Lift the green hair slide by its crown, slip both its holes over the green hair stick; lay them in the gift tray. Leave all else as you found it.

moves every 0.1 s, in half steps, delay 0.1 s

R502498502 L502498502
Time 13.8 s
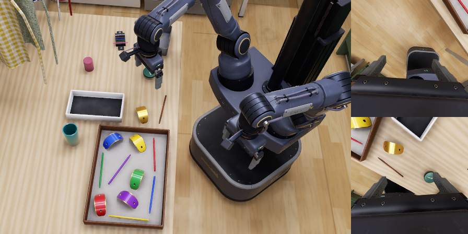C558 R491784470500600500441500580110e536733533 L561768389500600500441500581110e629729422

R502494502 L502496500
R502486500e498488498 L502486500e498488500
R502474500e498474498 L502474502e498472500
R502462500e498462498 L502460502e498462500
R500452502e500460498 L502452502e496460498
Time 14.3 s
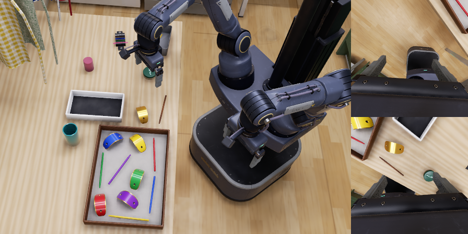C558 R491781470500600500441500580110e536730533 L561764389500600500441500581110e629726422

R500446502e500458498 L500446500e494458498
R502450502e498460498 L500452500e496460500
R502456500e498458498 L502456502e498458500
R502460500e498460498 L502460502e500458500
R502458500e498458498 L502458500e500458500
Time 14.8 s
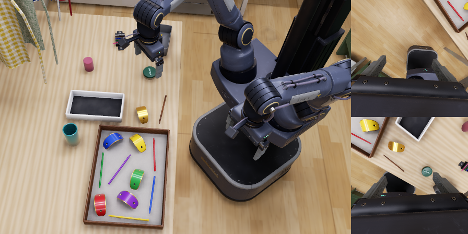C558 R491769470500600500441500580110e536719533 L561752389500600500441500581110e629715422

R502456502e500458500 L502456500e498458500
R502458502e500458500 L502456502e498460500
R502458502e498458500 L502456502e498458498
R502456502e498458498 L502456502e500458498
R500456502e498458498 L502456502e498458500
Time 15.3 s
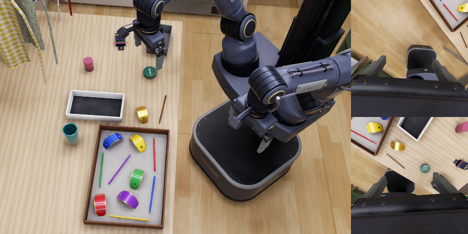C558 R491757470500600500441500580110e536708533 L561740389500600500441500581110e629704422

R502456500e498458498 L502456502e498458500
R502456500e498458498 L502456502e498456500
R502460502e498458500 L502462500e500458500
R502468502e498458500 L502468500e502458500
R502482502e500472500 L502482500e502472498
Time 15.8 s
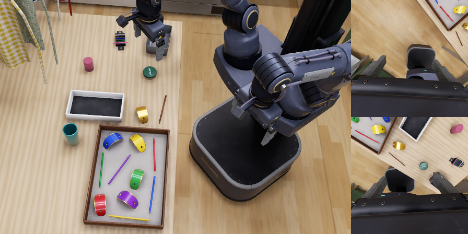C558 R491746470500600500441500580110e536696533 L561729389500600500441500581110e629693422

hold
hold
hold
hold
hold
L480514504498496504496
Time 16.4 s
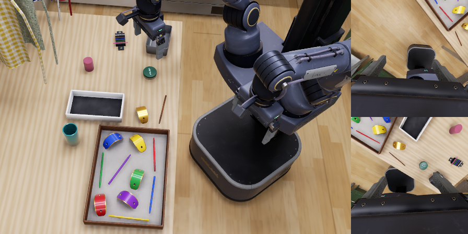C558 R491745470500600500441500580110e536693533 L561728388500600500441500581110e629689422

L455530506495490508488
L433546508491486509500
L421556507489484511489
L415560507489484513500
L413562505487482513493
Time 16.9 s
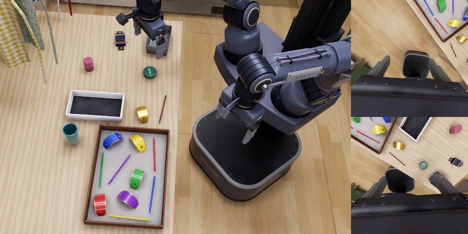C558 R491744470500600500441500580110e536693533 L550735390495600495435501576091e624690421

L413564503487480513500
L416564501487480513492
L416564501485480513500
L418566499485482513491
L420566497485482513500
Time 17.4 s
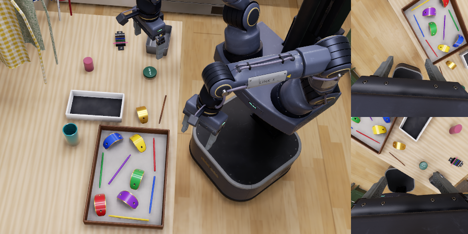C558 R491744470500600500441500580110e536692534 L525754391486597481422501562075e609694422

R502498500 L420566497483480513493
L422568496481480512500
L424568496481480510495
L428572496481480510500
L428576496481480510500
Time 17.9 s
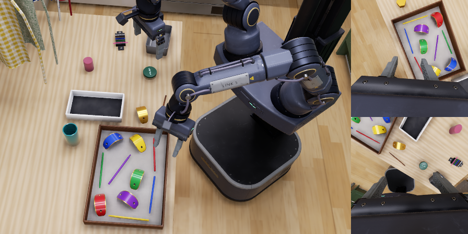C558 R491744470500600500441500580110e536692533 L504772390481591464412501548054e590702426

L434576495481480508500
L440576495483482509500
L452566496485484507500
L468546497488488505500
L484522499
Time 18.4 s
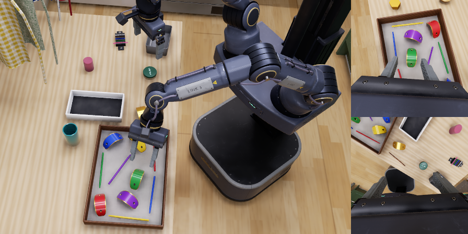C558 R491744470500600500441500580110e536692534 L487793389483584448405500532054e570718434

hold
hold
hold
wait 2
L504496500
hold
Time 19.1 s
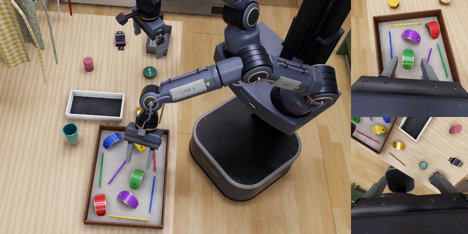C558 R491744470500600500441500580110e536692534 L485796389483582445404500529054e567721436

hold
hold
L502508494
L501520488
L500538482
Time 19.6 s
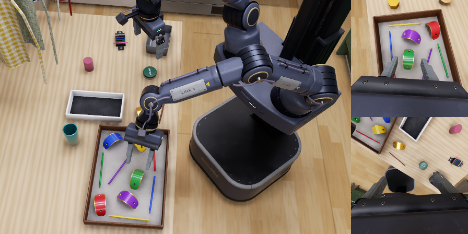C558 R491744470500600500441500580110e536692534 L485797388483582445404500529054e567721436

L498548482
L497550484
L497544484
L499528490
L500518494
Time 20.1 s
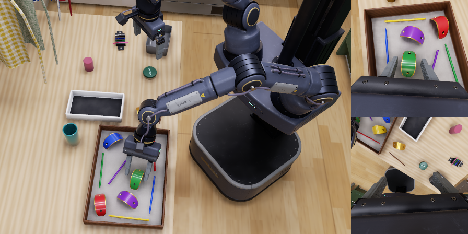C558 R491744470500600500441500580110e536692534 L484809384483582445404500529054e564729433

hold
hold
L502498500500500500460
L502500500500500500460
L502500500500500500460
hold
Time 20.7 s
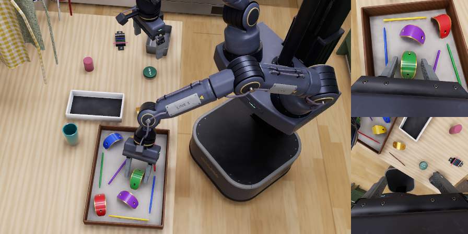C558 R491744470500600500441500580110e536692534 L484810383483582445404500529054e563730433

hold
L502498500500500500461
hold
hold
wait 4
R494518501500520496489 L505472510
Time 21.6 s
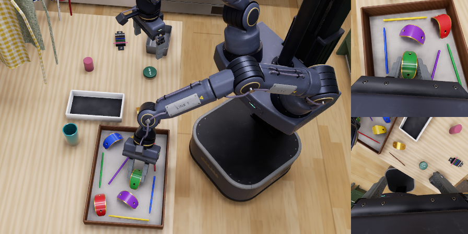C558 R491744470500600500441500580110e536692534 L483810383483582445404500529034e563731433

R482538500503540492472 L506446521500504502500
R472556496503560488500 L492428529500524502500
R469564485501572486460 L477434534500550500500
R466570475499576484460 L467454535500568498500
R465572463497578486460 L462476541500580500500
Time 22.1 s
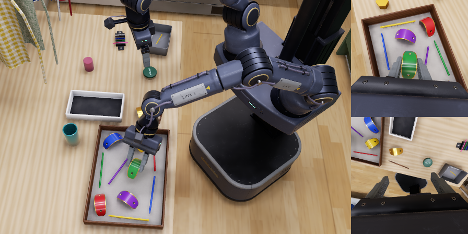C558 R486753469507600500470502595100e531696529 L482799388476581447409500541034e569721433

R466568447495576486470 L468488549502584500500e540488435
R467566433493576487471 L479488558502586500500e542494425
R470560421491572489500 L493488566502584500500e545502421
R473556411489570491490 L506488575502586500500
R476550406489564493500 L522488578502586500500
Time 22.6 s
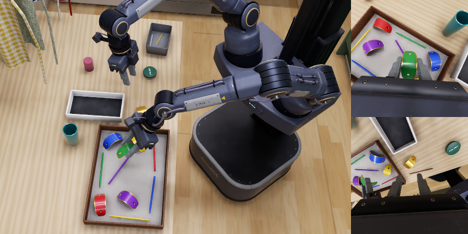C558 R475774454517597486545505589035e521706517 L474794403446582481467501594034e579716418

R476546404489560493493 L537488581502586502500
R476542406488556495500 L552486579502584502500
R472544405488556497496 L562486573502582500500
R468546407488554499500 L561490559502570498500
R463550411488552499500 L551494542502550498500
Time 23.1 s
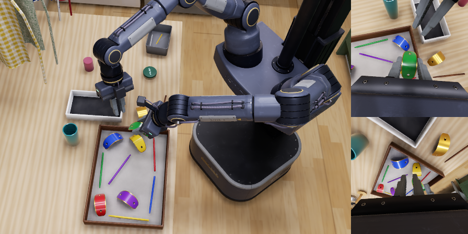C558 R467787429511594469586507551015e516718502 L485790423447582523542501591034e591722399

R461554412488552501500 L530498523502528500500
R460552420490550503500
R467542435490542503500 L504500502
R474530454492530503500
R486514479496516502500
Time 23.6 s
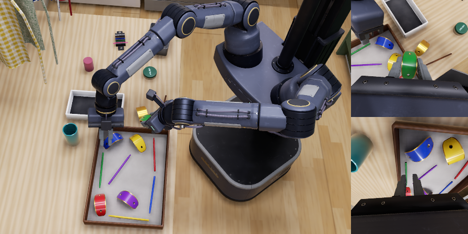C558 R457801408494591459599509507015e515734487 L491790428454581536562501578034e594725394

R497504494498506502500
hold
hold
hold
hold
R504496502
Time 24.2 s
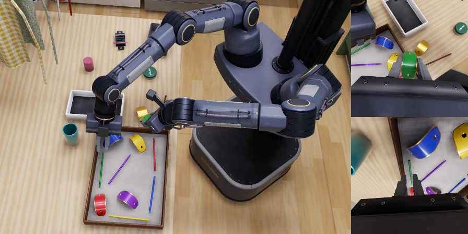C558 R455803405490590458599511499015e515737485 L492790428454581536562500578034e594725394

R504494504 L500500504
hold
R502498502
L502498500
hold
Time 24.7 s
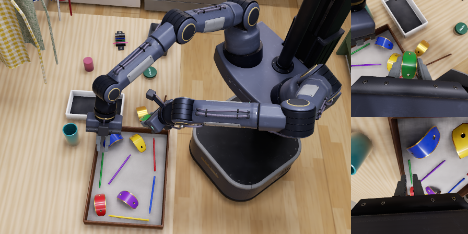C558 R455803405490590458599511500015e515737485 L491790429454581536562500578034e594725394

R502506498
R501522492
R499538488
R499548484
R499540486
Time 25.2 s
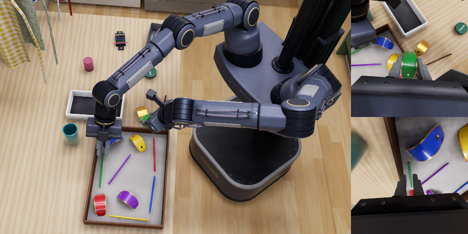C558 R455807403490590458599511500015e515741483 L491790428454581536562500578034e594725394

R501526492
R502514496500498500494
hold
R502502500500500500500
hold
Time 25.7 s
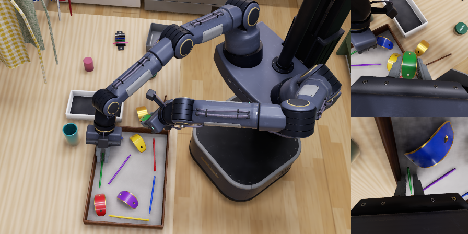C558 R454814400491590458599510500012e514749481 L491790428454581536562500578034e594725394

R504500504500500500493
R504498504
hold
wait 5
R504498502
hold
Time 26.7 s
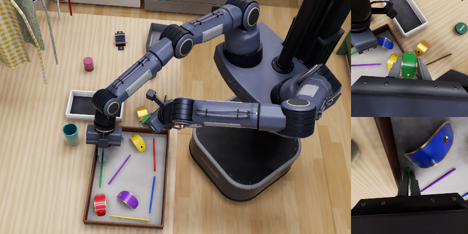C558 R454814401491590458599510500005e514749481 L491790428454581536562500578034e594725394

hold
hold
R503472510
R506444521500498500500
R511422539500486500500
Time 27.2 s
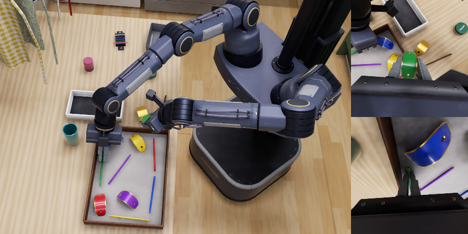C558 R455811402491590458599510500005e514747481 L491790428454581536562500578034e594725394

R517424562500472500500
R521438586500454500500
R526458602500440500500
R525472608500436498500e471466584
R523474612502438498500
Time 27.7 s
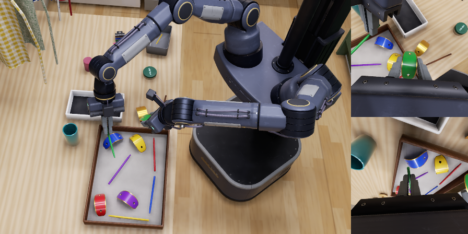C558 R460796421506590457593511536005e513727497 L491790428454581536562500578034e594725394

R521474614502440498500
R517476610502444498500
R512482593500454498500
R508488567500468500500
R505494537502482500500
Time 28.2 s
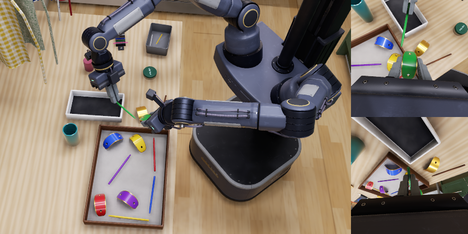C558 R464790447525590465566511574005e509720516 L491790429454581536562500578034e594725394

hold
hold
R502498500
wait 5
L498494504
L493490509500500498500
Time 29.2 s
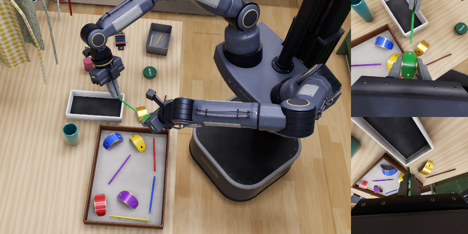C558 R464789450527590467562510578005e509719518 L491790429454581536562500578034e594725394

R502498500 L489492513
L487496515
L485498513
R502498500 L485496513
L487498511
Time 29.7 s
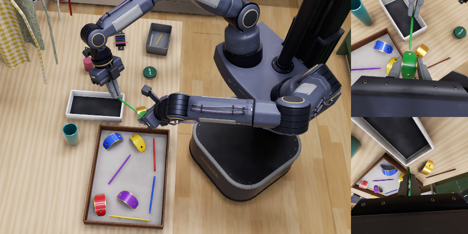C558 R464789450527590467562510578005e509719517 L488789432455582536562500578034e590726397

L487498513
L485498515
L481498516
L480498518
L480498518
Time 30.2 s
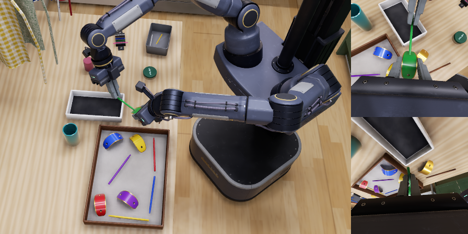C558 R464789450527590467562510578005e509719517 L484789435455582536562500578034e585727400

L480498518e475516512
L478498518
L483500517
L485498515498500502500
L485498513
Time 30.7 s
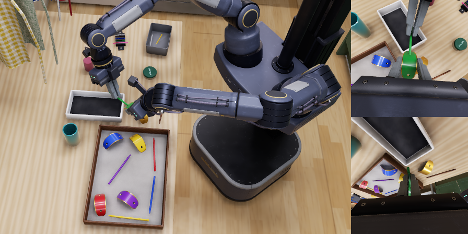C558 R464789450527590467562510578005e509719517 L477789440455582536562500578034e580729403

L485498515
L483498517
L480498518
L483498517
L489500511
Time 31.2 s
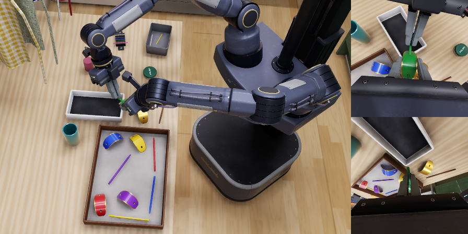C558 R464789450527590467562510578005e509719517 L472789444455582535562501578034e575731408

L495498508
hold
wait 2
R502498500500500500513
hold
hold
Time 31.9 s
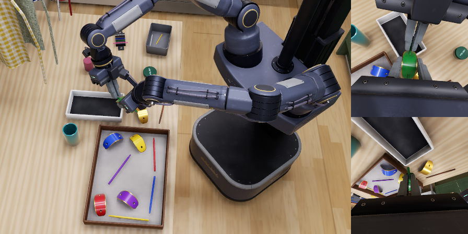C558 R464789450527591467562510578005e509719517 L470789445455582535562501578034e574732409

hold
hold
L502498498
R498494506
R487484513
R478472526
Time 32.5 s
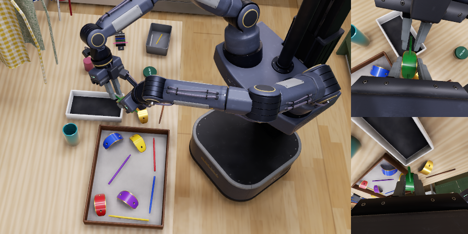C558 R464789450527590467562510578018e509719517 L471789445455582535562501578034e574732409

R473464538
R479464554 L490500505500494500500
R492470574 L469506513500482500500
R507474585 L444512525500466500500
R512476591 L423516530500450500500
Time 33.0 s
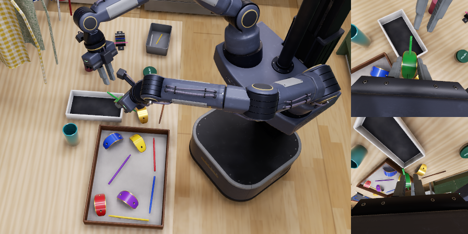C558 R458781462527590467562510578018e509717523 L467790446453582533558500582034e572732412

R515478588500500500500 L415524533500442500500
R515478588 L415532531500438502500
R516480578 L432544526498446504500
R513484561 L458558519498464504500
R509490537 L481562506500482502500
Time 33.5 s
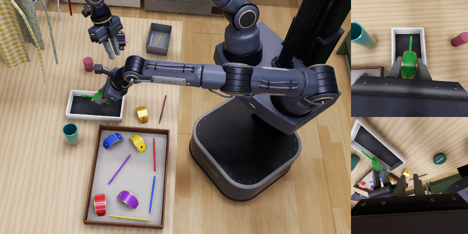C558 R462776486527590467562510578018e516708538 L447798455444582508513500599034e557741439

R505494514 L496552500
R504496502 L502538498
L504522498
L504510500
L504504500
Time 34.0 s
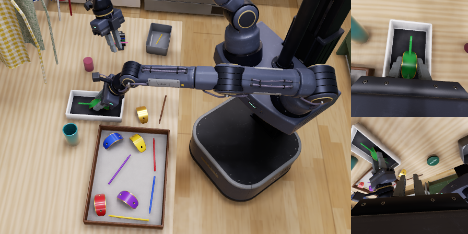C558 R463775490527590467562510578018e518706541 L444810456442582503505500600034e554749443

hold
R502498500
hold
L504498500
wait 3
L502498500500500500518
hold
hold
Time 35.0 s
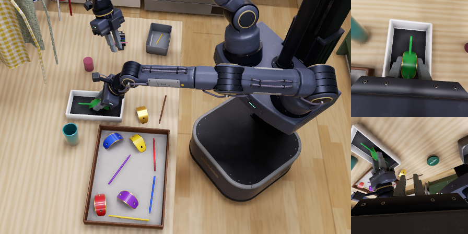C558 R463775490527590467562510578018e518706541 L444810456443582503505500600034e554749443

hold
hold
hold
L506492499
L510476499
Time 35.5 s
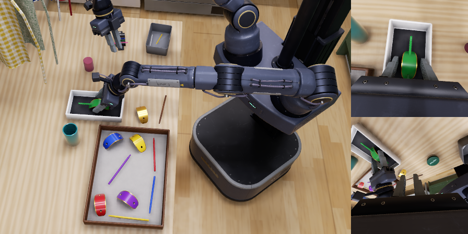C558 R462775490527590467562510578018e518706541 L444810456443582503505500600052e554749443

L514456499
L518438501
L524422500
L530410499
L532412499
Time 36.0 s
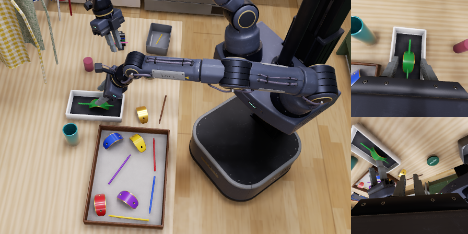C558 R463775491527590467562510578018e518706541 L448796456442582503505500600052e558739441

L528426498
L522452500
L512476501
hold
hold
